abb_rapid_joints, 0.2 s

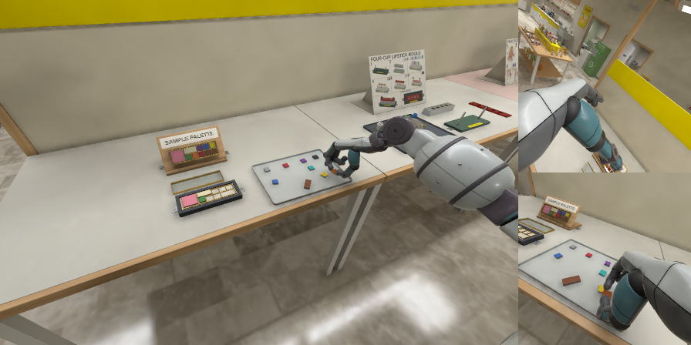R joints 34 62 0 95 82 -62 -1, 682 -524 39, -2 31 -95, 99 14 3, 5, tips 24 38 133, 27 74 136, 9 54 85. L joints 125 42 -56 135 48 -115 149, 621 99 581, 76 -48 -44, -53 -85 0, 119, tips 21 14 152, 30 -130 154, 6 -130 154. Torso joints 449. Head -23 40. Camera 210 -33 564, 70 -30 -65, -39 -92 0
T_ROB_R: MoveAbsJ [34.0,61.9,-0.4,95.0,81.6,-62.0,-0.8], vmax, fine, tool0;
T_ROB_R: g_MoveTo 5.2;
T_ROB_R: Set_thumb [24.4,38.2,133.4];
T_ROB_R: Set_index [27.0,73.6,136.0];
T_ROB_R: Set_middle [8.9,54.0,85.3];
T_ROB_L: MoveAbsJ [125.0,42.5,-56.1,135.3,48.2,-114.8,148.8], vmax, fine, tool0;
T_ROB_L: g_MoveTo 119.0;
T_ROB_L: Set_thumb [21.4,13.5,151.9];
T_ROB_L: Set_index [29.9,-129.6,153.6];
T_ROB_L: Set_middle [5.8,-130.1,154.5];
Set_torso [448.7];
Set_head [-22.8,40.2];

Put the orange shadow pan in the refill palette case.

T_ROB_R: MoveAbsJ [32.9,60.8,-1.0,102.6,74.2,-58.0,6.7], vmax, fine, tool0;
T_ROB_R: g_MoveTo 0.0;
T_ROB_R: Set_thumb [25.2,44.8,131.0];
T_ROB_R: Set_index [28.0,67.5,133.3];
T_ROB_R: Set_middle [8.9,54.2,82.0];
T_ROB_L: MoveAbsJ [124.9,42.5,-56.1,135.3,48.1,-114.8,148.8], vmax, fine, tool0;
T_ROB_L: Set_thumb [21.3,13.5,151.9];
T_ROB_L: Set_index [29.9,-129.5,153.6];
